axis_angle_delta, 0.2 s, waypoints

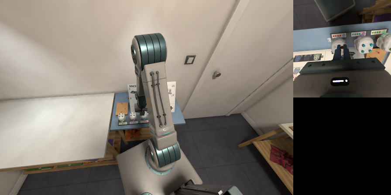R 388 -43 125, 0 0 -100, 36 93 0, 7. Camera -7 115 816, 59 -29 -75, -44 -90 0

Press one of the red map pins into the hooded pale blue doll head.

position: 0.0 0.0 -0.2; rotation: -0.93 -0.24 0.28 0.3; gripper: 1.3
